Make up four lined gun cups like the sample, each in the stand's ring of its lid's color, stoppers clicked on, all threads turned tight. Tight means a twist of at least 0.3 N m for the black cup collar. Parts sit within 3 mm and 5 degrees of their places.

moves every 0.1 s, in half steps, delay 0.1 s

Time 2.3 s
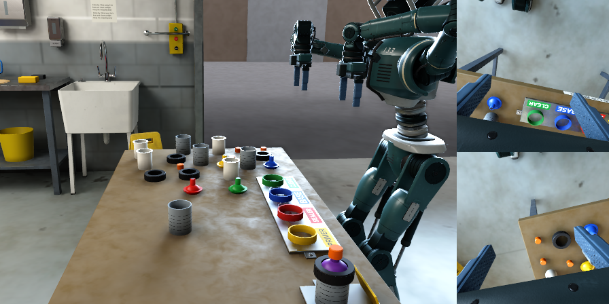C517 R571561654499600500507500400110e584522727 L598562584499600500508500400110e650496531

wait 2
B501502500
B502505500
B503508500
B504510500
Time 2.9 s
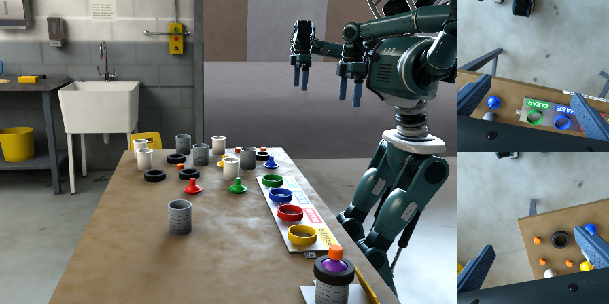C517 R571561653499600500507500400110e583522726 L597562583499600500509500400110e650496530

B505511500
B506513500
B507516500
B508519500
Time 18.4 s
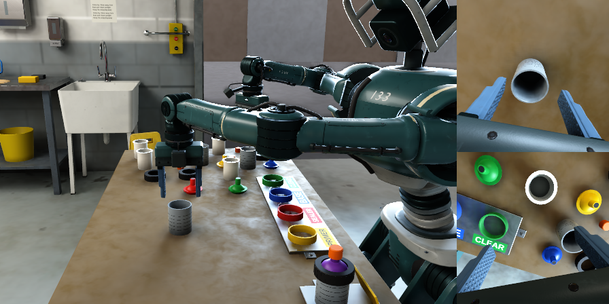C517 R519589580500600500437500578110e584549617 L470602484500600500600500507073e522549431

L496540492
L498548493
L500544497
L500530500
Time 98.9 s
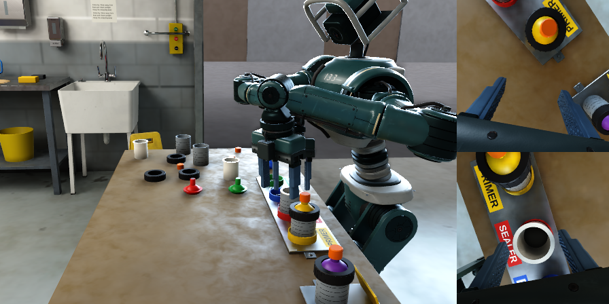C517 R542605500500596471400500501069e516552588 L528588458508599507566500425073e592549430

R500500500
hold
R500498500 L499500502500500500497
R500488500 L494502511
R498478506494500501513 L487506523500500500496
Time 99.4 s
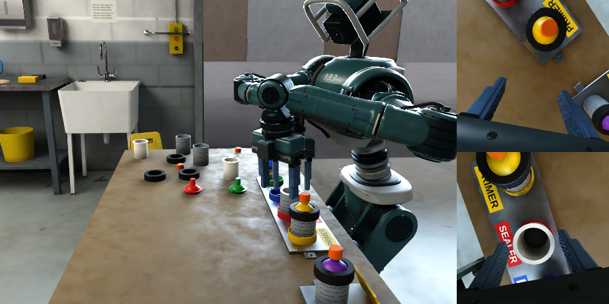C517 R542604500500596471400500501069e516552587 L527588458508599507566500425070e592549430

R486474530489500501500 L473510543
R476474555484498500500 L459516562500500500497e437504505
R467480579483498499500 L452520577e420504510
R463488593484498500500 L449520585500500500497e410504519
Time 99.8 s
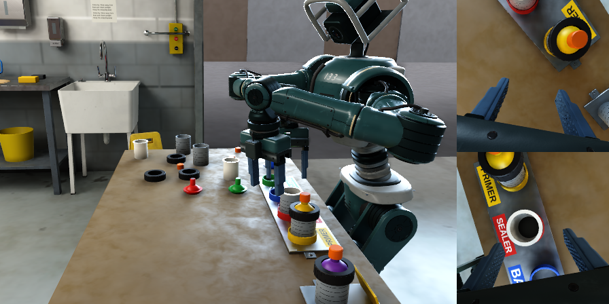C517 R538599508500592462400500501082e512551597 L520591469508599507566500425065e583550431

R459490598484498500500 L446520585
R459492598484498500500 L446522585500500500497
R460494599484498500500 L448524586
R459492598483498499500 L448522586502500501497
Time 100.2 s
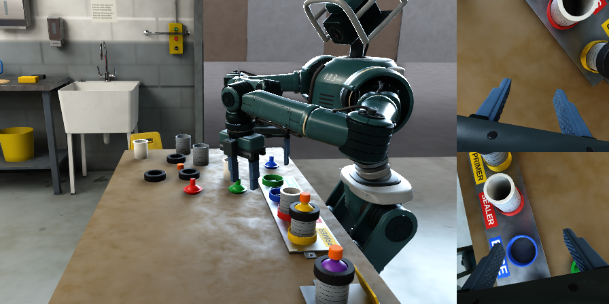C517 R529597530500587451400500499082e508554626 L508596488509599507566499425059e563551436

R460492596483498499500 L448522586
R460492596483498499500 L448522586502500501497
R459492598483498499500 L448522586
R459492598483498499500 L448522586500500500497e429504568
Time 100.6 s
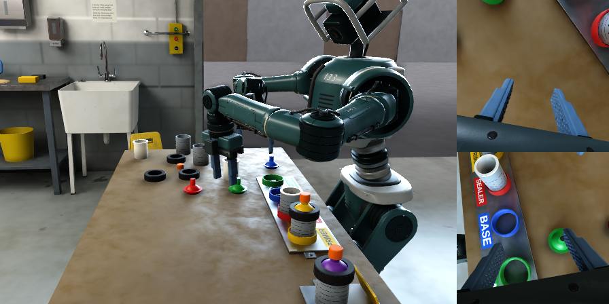C517 R519594555502578438400500498082e522560664 L495602510509599507566500425053e540555451

R460492596483498499500 L448522586
R460490599483498499500 L446520585502500501497
R460490599482498500500 L446520585
R460490596482498500500 L449522585502500501497
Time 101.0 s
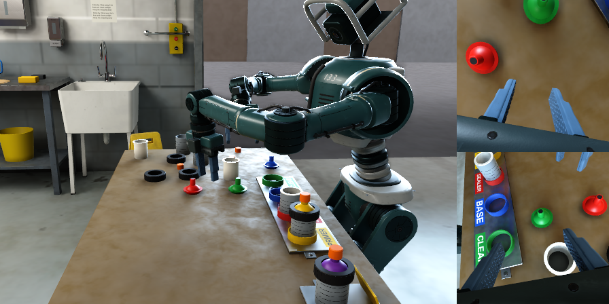C517 R510592577503569427400500496082e542561685 L483606529509599507566500425047e527557469

R459490598483498499500 L453522580
R460490596483496499500 L457518568499500502497
R460490596482496500500 L469512547
R459488598482498500500 L482506529502500501497
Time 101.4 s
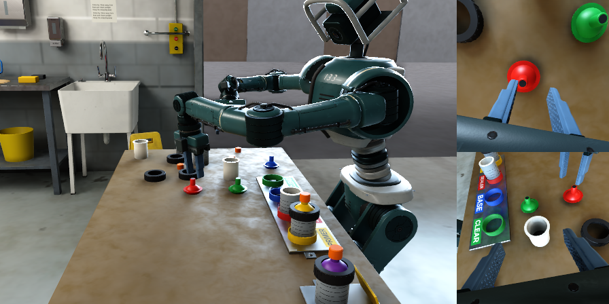C517 R501590599504558419400500495082e556559693 L474610544508599506566499425041e520558486

R460488596482498500500e528486513 L491502514
R460488596483498499500 L497502503500500500497
R459488598481498498500
R460490596480498499500 L500500500500500500497
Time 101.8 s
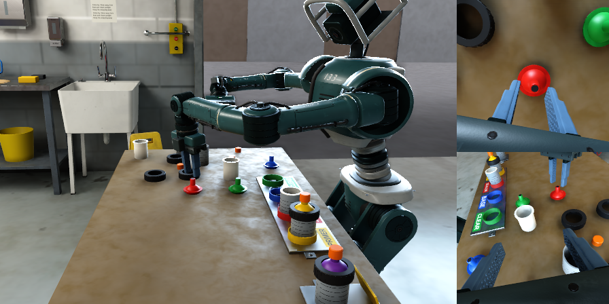C517 R492587621506546411400501494082e561558695 L473611546508599507566500425035e519558488

R462492591483498499500
R467492579487498500500 L500500500500500500497
R477494556490498500500
R485496534493498499500
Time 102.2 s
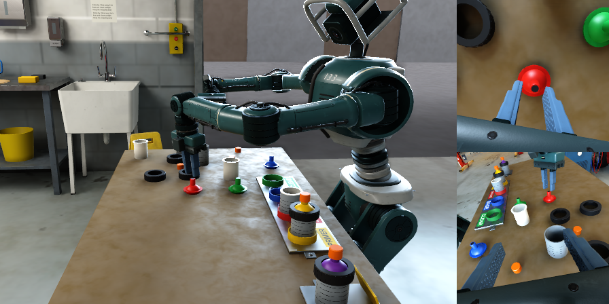C517 R486586637507536407400500493082e558560694 L473611546508599507566500425029e519558488

R493500515
R497500503
hold
hold
L501512496
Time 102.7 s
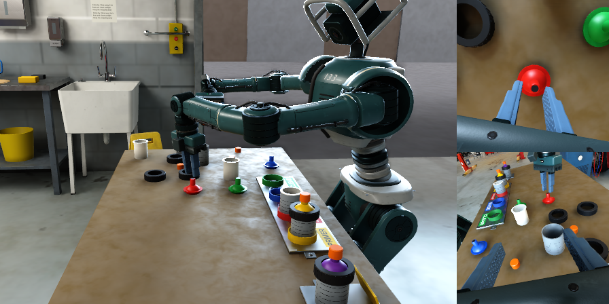C517 R484585641507534406400500492082e556561692 L473611546508599507566500425029e519558488

L502524494502500501500
L502528494
L500526497
L500518500
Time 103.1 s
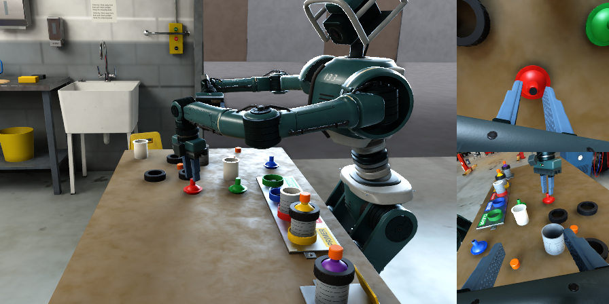C517 R484586640507534406400500492082e556561692 L473615545508599508566501425029e520560486

hold
hold
L500498500500500500496
hold
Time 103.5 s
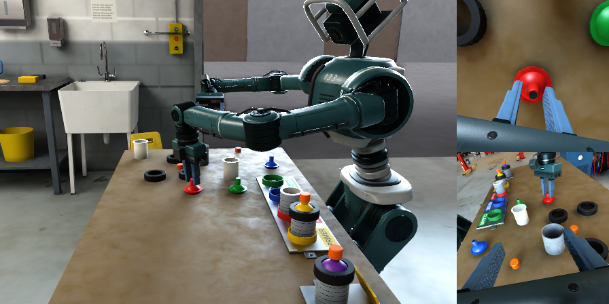C517 R484586640507534406400500492082e556561692 L473617545508599507566500425029e520561486

L500500500500500500496
hold
L500500500500500500496
hold
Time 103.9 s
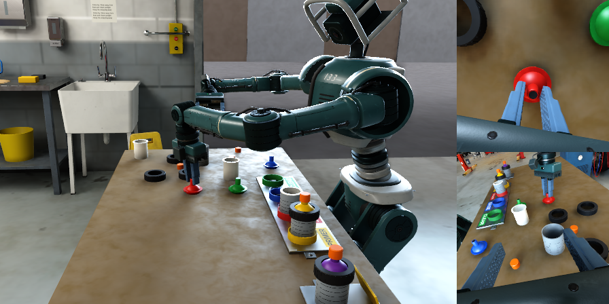C517 R484586640507534406400500492082e556561692 L473617545508599507566500425022e520561486

L500500500500500500496
hold
L500500500500500500496
hold
L500500500500500500496
hold
L500500500500500500505
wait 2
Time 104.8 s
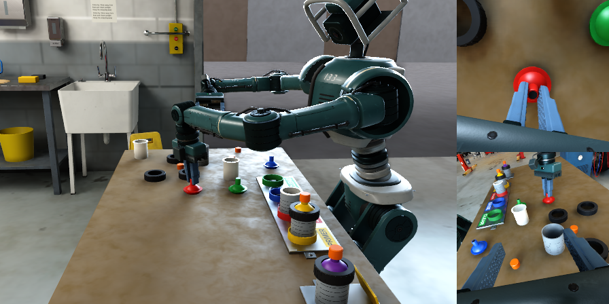C517 R484586640507534406400500492082e556561692 L473617545508599507566500425015e520561486

L498490499
L503478497499502502500
L514466489499504502500
L530458478498504499500
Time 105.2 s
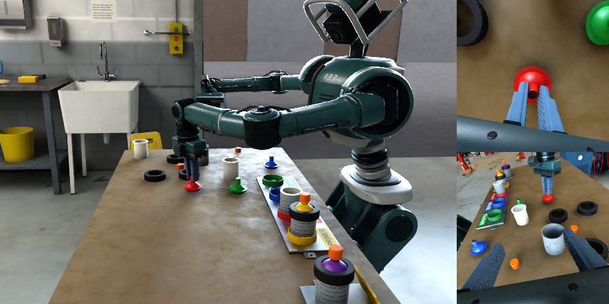C517 R484586640507534406400500492082e556561692 L474614544507600507565500424015e520560486

L549452465498504499500
L565452455500506500500
L574456450500506500500
L577458447500504497500
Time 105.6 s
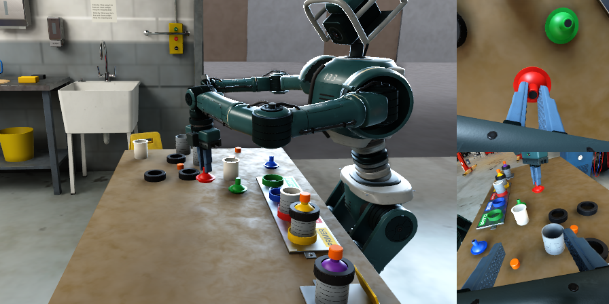C517 R484586640507534406400500492082e556561692 L486604536507600506562501422015e524556474

L577462447500504497500
L580466446498506499500
L581472445500506500500
L582478443501506498500
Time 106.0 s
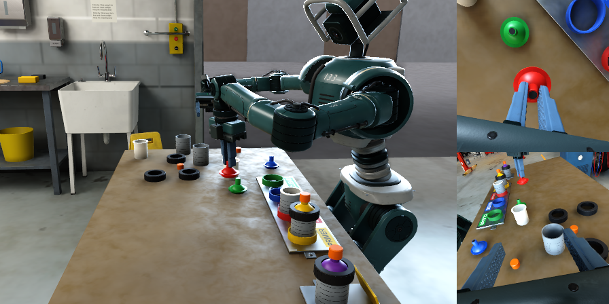C517 R484586640507534406400500492082e556561692 L503596524507600506559500419015e533553459

L584484444500506497500
L585488443498506499500
L584494442498506499500
L582498443500506497500
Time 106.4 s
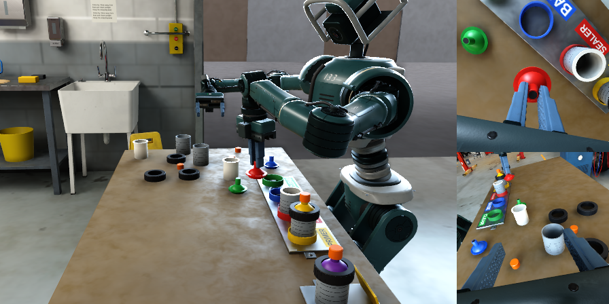C517 R484586640507534406400500492082e556561692 L522592512507600506555501417015e547552445

L577500449500506497500
L567500456
L548500467498504499500
L529500480
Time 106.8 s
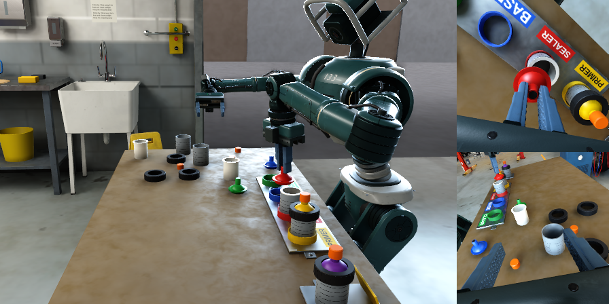C517 R484586640507534406400500492082e556561692 L537592502508600505553500415015e566551435

L513502493
hold
L500500500
hold
hold
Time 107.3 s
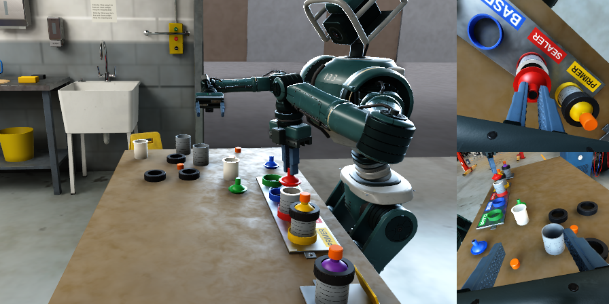C517 R484586640507534406400500492082e556561692 L540592500509600505552499414015e571551433

hold
L503504503502500501500
L505512507
L508520506
L506526505
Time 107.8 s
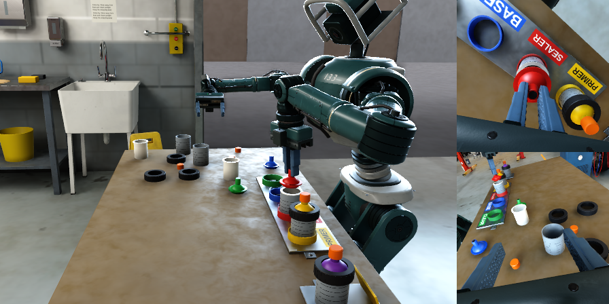C517 R484585640507534406400500492082e556561692 L541594501508600505551500414015e571551433

L503524503e504500498
L500520500500500500515
hold
hold
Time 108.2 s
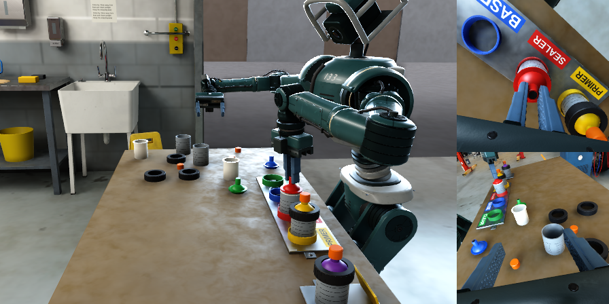C517 R484585640507534406400500492082e556561692 L541599501508600505551500414019e572552433

L500500500
hold
hold
L500486500
L499474502500498500540
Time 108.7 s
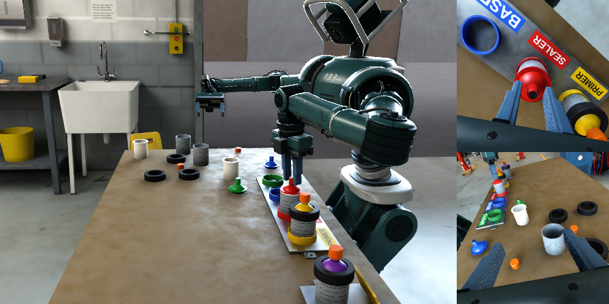C517 R484586640507534406400500492082e556561692 L541599501508600505551500414030e572552433

L491474508500484500540
L481482520499472502540
L463494539499466502540
L447504555499464502535
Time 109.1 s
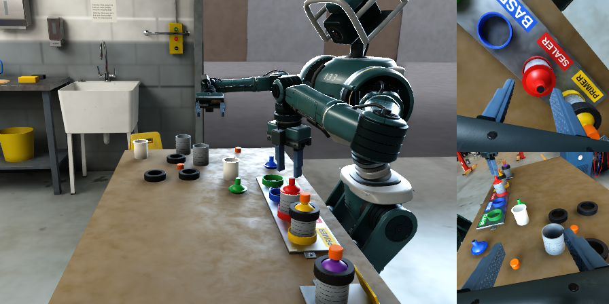C517 R484585640507534406400500492082e556561692 L538594504507600506563500423055e568551434

L437514568499466502500
L432520574500468503500e409508555
Re500498500 L432524571500466503500e419506558
L434522568499464502500
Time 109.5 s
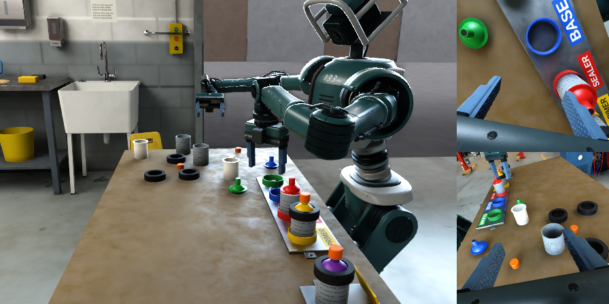C517 R484586640508534406400500492082e556561693 L524597519504600506581500442085e548553445

L437522568499462502500
L439522566499462502500
L437522565499464502500
L437522565497464503500
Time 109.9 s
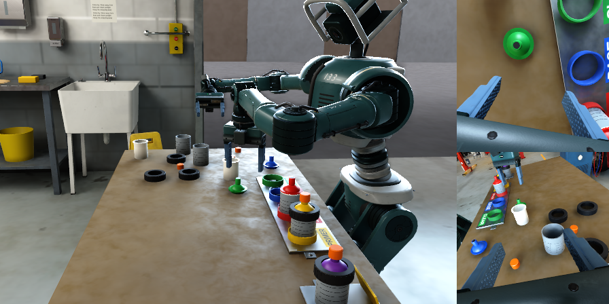C517 R484586640507534406400500492082e556560693 L510602534503600505595499467085e533555459

L439522566497462503500
L437522568499462502500
L436522566499464502500
L436522566499464502500
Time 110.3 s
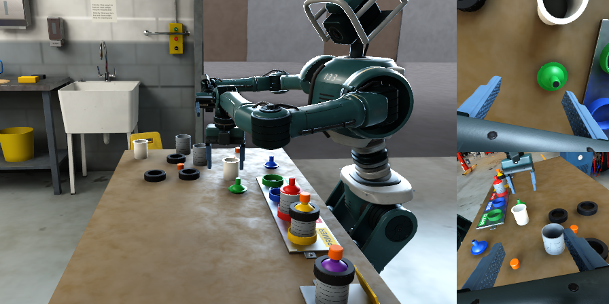C517 R484586640507535406400500492082e556560693 L494608550500600503600500499085e521557480

L437524565499464502500
L437524565499462502500
L437522565499462502500
L439522566498464499500
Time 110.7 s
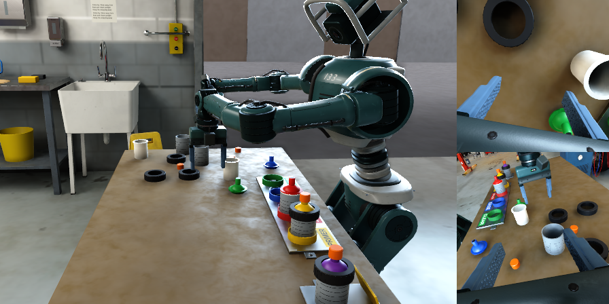C517 R484586640507535406400500492082e556560693 L480613565499600502596500527085e517559499

L441522563498466499500
L445520555499468502500
L459514541499476502500
L475508524499486502500
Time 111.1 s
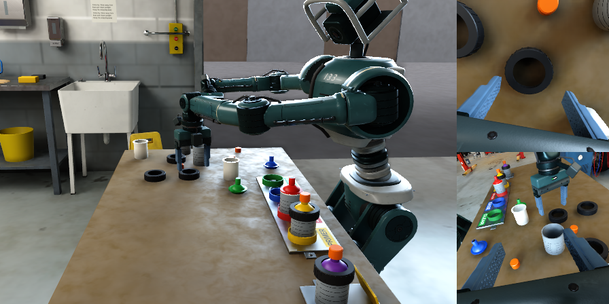C517 R484586640507534406400500492082e556560693 L470616576500600500588500548085e517559516

L487504510
L493502502502498501500
L498500499
hold
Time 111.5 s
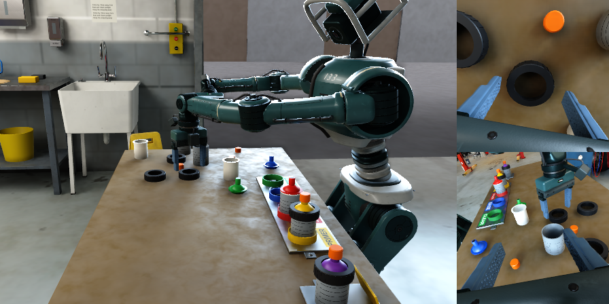C517 R484586640507534406400500492082e556560693 L467617578499600500586500552085e518559524

L500500500
L500502500
L498512499
L495524496
L497528497498500499500
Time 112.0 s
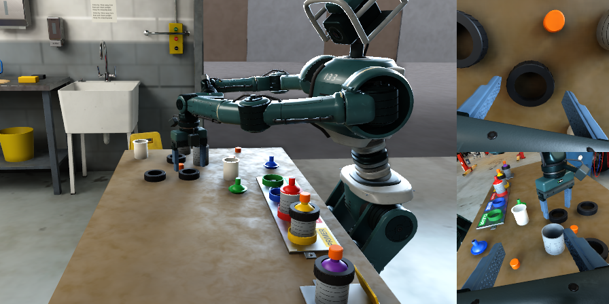C517 R484586640507534406400500492082e556560693 L467618578499600500586500551085e518560523

L498526499
L500516500
hold
hold
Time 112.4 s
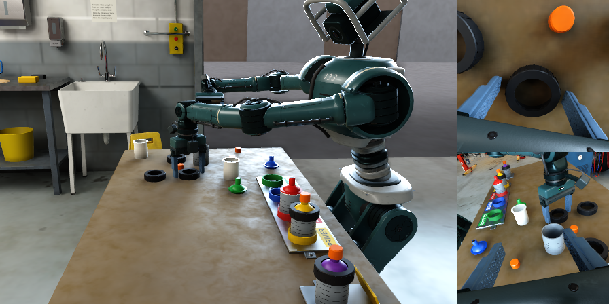C517 R484586640507534406400500492082e556560693 L467623578500600500586500551085e519562525

L500500500500500500460
L500500500500500500460
L500500500500500500460
L500500500500500500460
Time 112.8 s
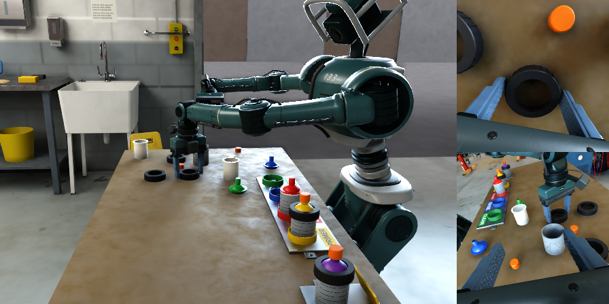C517 R484586640507534406400500492082e556560693 L467623578500600500586500551070e519562525

L500500500500500500490
L500500500500500500490
L500500500500500500490
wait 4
L500488500
L503476497503496500500
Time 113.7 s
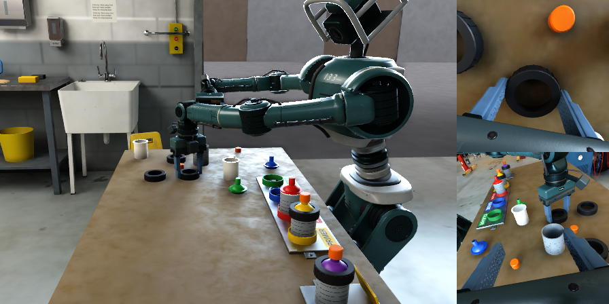C517 R484586640507534406400500492082e556560693 L467623578500600500586500551068e519562525

L510468485503478500500
L518466468500460500500
L533466447498456499500
L547466427498458499500
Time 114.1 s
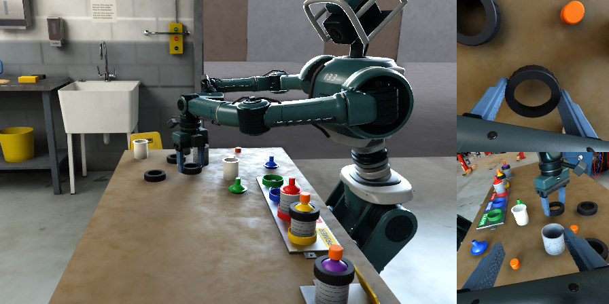C517 R484586640507534406400500492082e556560693 L470616573499600501574500568068e517560517

L554468418500462500500
L555470416500462500500
L555472416500458497500
L554474415500456497500
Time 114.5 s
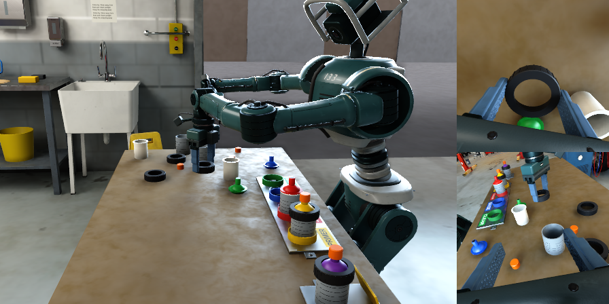C517 R484586640507534406400500492082e556561693 L482609555499600501550500587068e518558493

L554474415498454499500
L555474416498452499500
L555474416498452499500
L555476416500454497500
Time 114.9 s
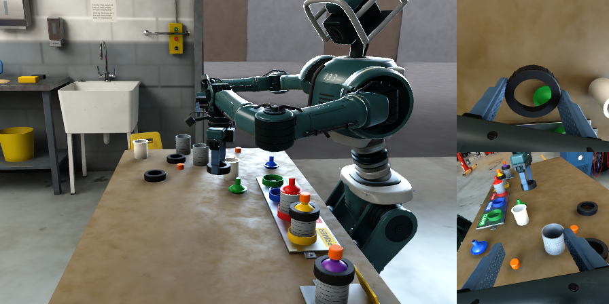C517 R484586640507534406400500492082e556561693 L494604537499600501516500599068e525557472

L555476413500454497500
L554474415498452499500
L555474416498452499500
L555474416500454500500
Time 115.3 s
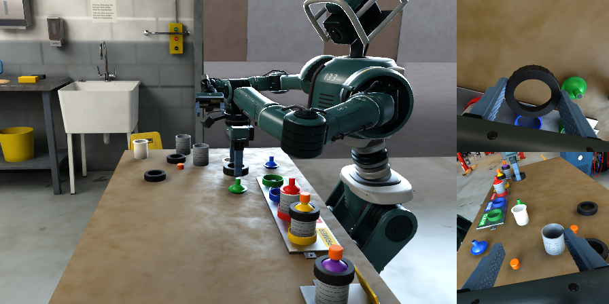C517 R484586640507534406400500492082e556561693 L507598518499600500480499598068e537555454

L554474415500454500500
L553474416498454499500
L549478427500458497500
L541482438500466497500
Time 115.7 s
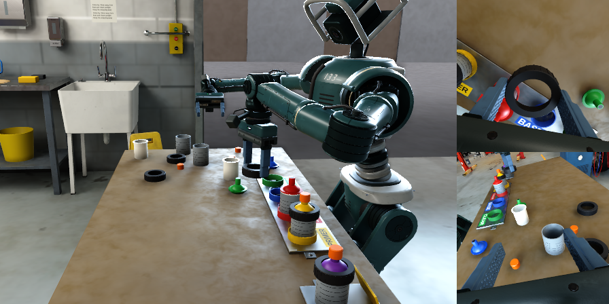C517 R484585640507534406400500492082e556561693 L519592500499600500448499585068e556552440

L528486456498476499500
L516492474500486500500
L506496489500494500500
hold
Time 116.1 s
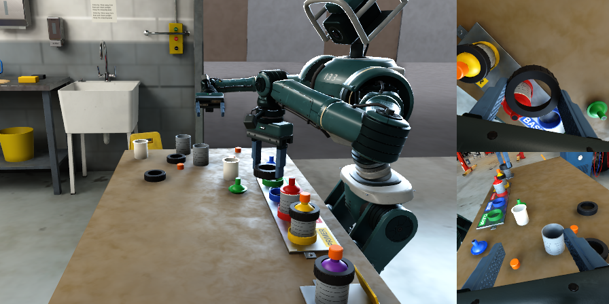C517 R484586640507534406400500492082e556561693 L524590492499600500435499576068e569551434

L500500500
hold
B499500500
B491496500
B478490500
B466484500
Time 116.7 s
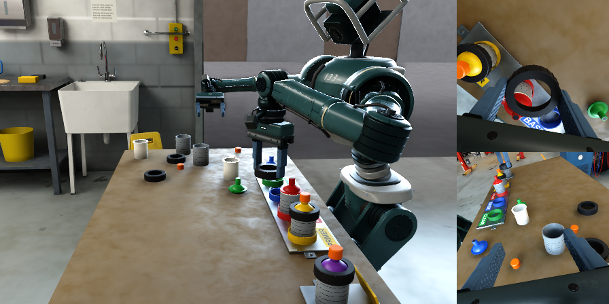C517 R485586641508535406400501492082e557560693 L525590492500600500435500576068e570550434

B462482500
B468485500
B482492500
hold
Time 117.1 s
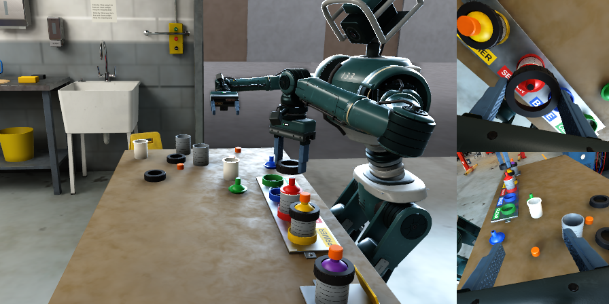C517 R502585650507534406400500492082e573560702 L542589501499600500435500576068e586550443

hold
hold
hold
hold
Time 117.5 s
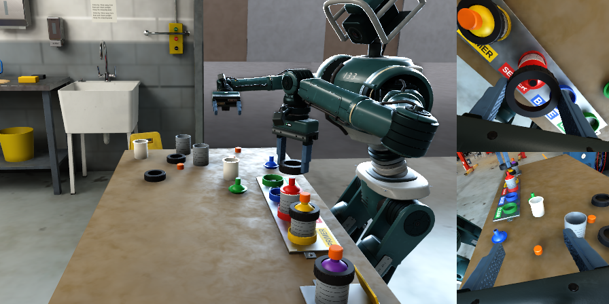C517 R501586649507534406400500492082e573560702 L541590501500600500435500576068e586550443

hold
R502502488
R509504474500498500500
R514510452
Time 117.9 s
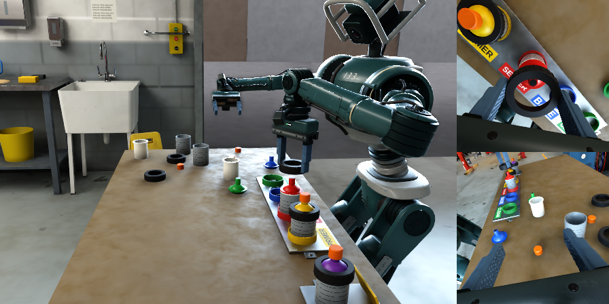C517 R501586648508534406400500492082e573561702 L541590501500600500435500576068e586550443

R518514430500496500500
R524516414500494500500
R526518405500496500500
R526520402500496500500
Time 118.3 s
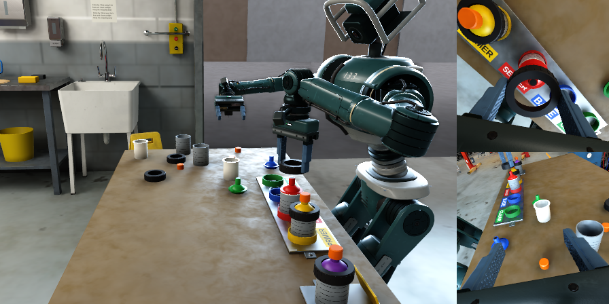C517 R505588634510534407401500489082e573562702 L541590501500600500435500576068e586550443

R527518403500494500500
R527518403500494500500
R527518403500496500500e473514483
R526518402500496500500
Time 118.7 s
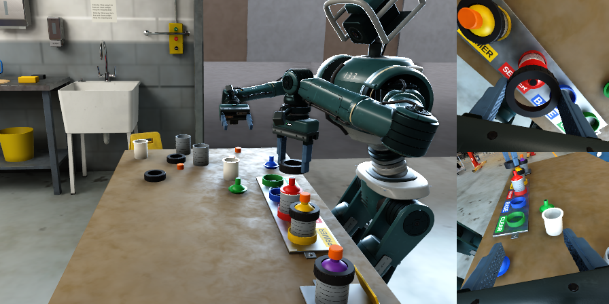C517 R511592612514534407401500485082e570566699 L541590501500600500435500576068e586550443

R524518404500496500500
R526518405500496500500
R527518403500494500500
R526518402500494500500
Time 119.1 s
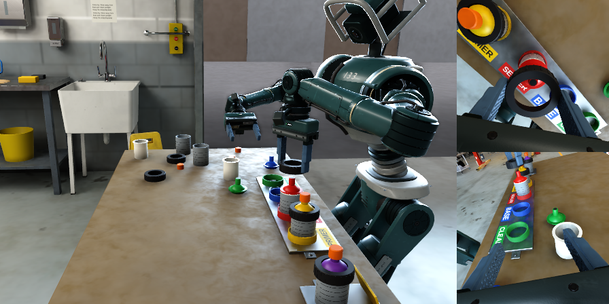C517 R517596590517534408402500482082e562570694 L541590501500600500435500576068e586550443

R526518402500496500500e453520454
R527518403500496500500e451514450
R526518405500496500500
R527518403500496500500
